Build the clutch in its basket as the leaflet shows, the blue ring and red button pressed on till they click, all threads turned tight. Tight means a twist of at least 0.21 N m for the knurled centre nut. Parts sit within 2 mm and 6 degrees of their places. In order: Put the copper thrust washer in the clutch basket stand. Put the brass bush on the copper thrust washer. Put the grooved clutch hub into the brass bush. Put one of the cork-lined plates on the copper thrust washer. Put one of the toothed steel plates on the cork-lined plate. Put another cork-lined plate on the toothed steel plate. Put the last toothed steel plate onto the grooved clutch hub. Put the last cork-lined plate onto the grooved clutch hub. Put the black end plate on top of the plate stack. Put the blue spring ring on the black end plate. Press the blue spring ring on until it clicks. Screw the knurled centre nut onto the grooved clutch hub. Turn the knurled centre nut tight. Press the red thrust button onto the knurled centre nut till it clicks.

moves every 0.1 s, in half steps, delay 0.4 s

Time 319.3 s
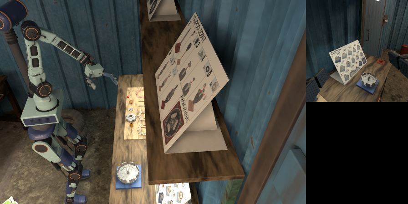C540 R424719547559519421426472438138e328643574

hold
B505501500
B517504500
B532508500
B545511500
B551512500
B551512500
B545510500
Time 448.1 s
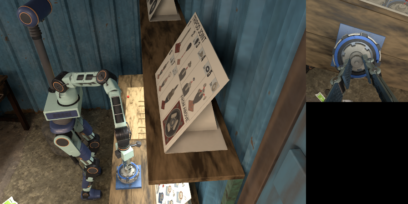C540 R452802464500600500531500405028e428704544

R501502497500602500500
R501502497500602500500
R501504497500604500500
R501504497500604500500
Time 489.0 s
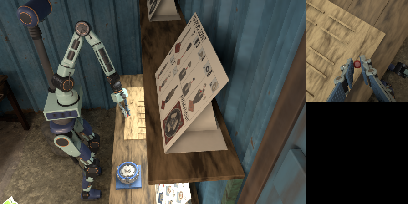C540 R445799566524595479433501426018e391658607

R509486394499508498500e522504442
R510488395499508498500e525510450
R509488394497510499500e526512452
R510486391497510499500e526514452
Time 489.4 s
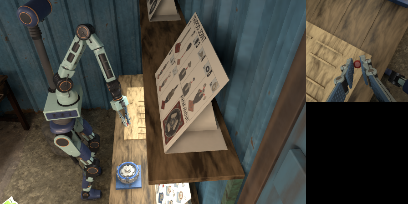C540 R447796542523594476428500431018e397657593

R510486395498510497500e524516453
R511486392498510497500e526518452
R509488394496508498500
R508486392496508498500
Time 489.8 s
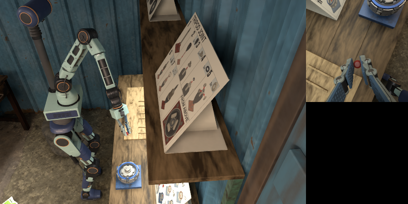C540 R448793519522594474423500436018e402660582

R509486394496510498500
R510486395496510498500
R511490397496508498500
R508502406496508498500
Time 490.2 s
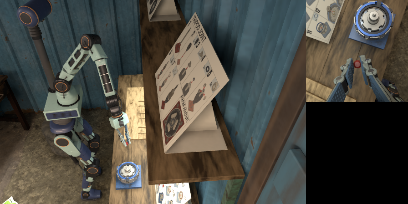C540 R450790493521593471419500442018e408665571

R506516425498506497500
R505528456
R502532484
R500520500497502499500
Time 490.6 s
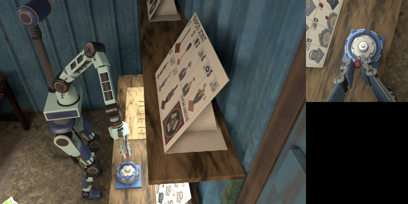C540 R452789470519593468415500448018e415673561

hold
hold
hold
R503506501
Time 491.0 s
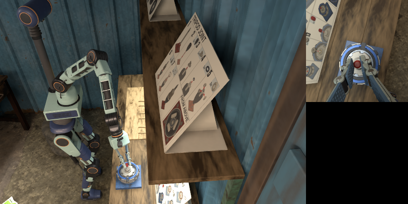C540 R452794464520592467414500449018e417677555

R504510499
R503514501
R501518502
R498520501
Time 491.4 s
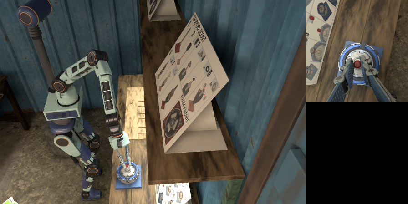C540 R452794465520592467414500449018e417678555

R498520501
R500518500
R500518500
R500520500
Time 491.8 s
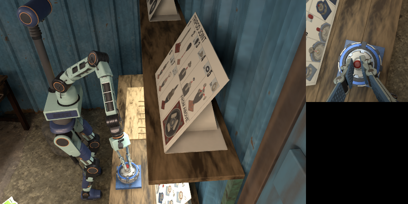C540 R452798465519592467414500449018e418679554

hold
hold
R500516500
R500512500
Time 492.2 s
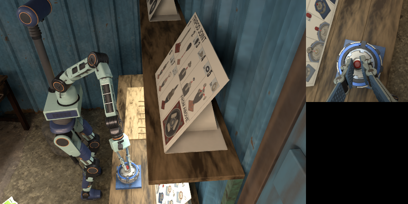C540 R452799465521592466414501449017e418679553

R500506500
R500502500
R500498500
R500494500
hold
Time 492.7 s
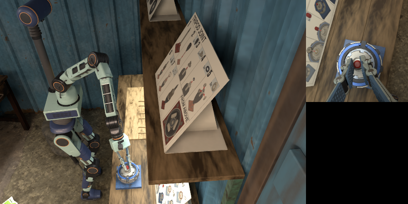C540 R452799465520592466414500449018e418679554

hold
R500494500500498500514
hold
hold
hold
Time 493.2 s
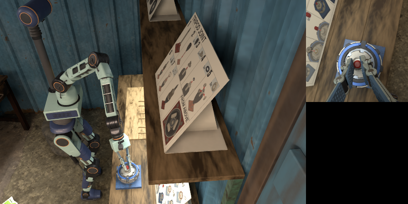C540 R453799465520592467414500449018e418680554

hold
hold
R500480500
R500460500
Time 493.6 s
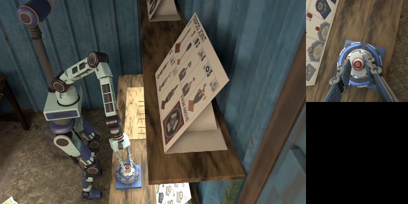C540 R453798465520592467414500449032e418679554

R499446503
R497442507500500500540
R487438513500500500540e474462526
R476436525500502500540e466454532
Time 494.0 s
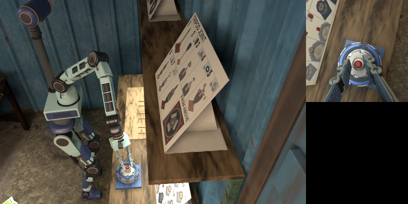C540 R452793465520592467414500449032e417677556

R464440536500502500540
R456444546500500500540
R453450548501500502540
R458454545501500502540
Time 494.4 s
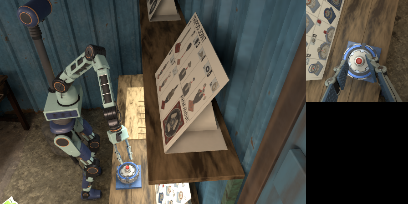C540 R449779469520592467414500449066e412669562

R468464535501500502537
R478476524
R488488510
R497498502
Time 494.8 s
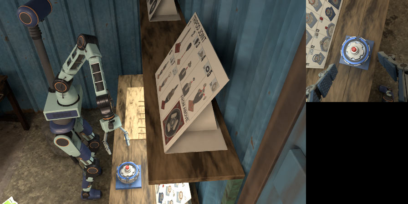C540 R440769478521592467414501449115e400658572

hold
hold
hold
hold
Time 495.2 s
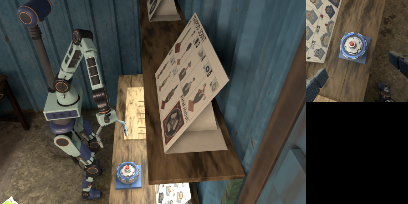C540 R437766481520592467414500449138e396655575

hold
hold
hold
hold
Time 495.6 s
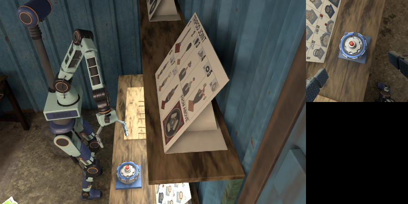C540 R437766481520592467414500449138e397656575

hold
hold
hold
hold
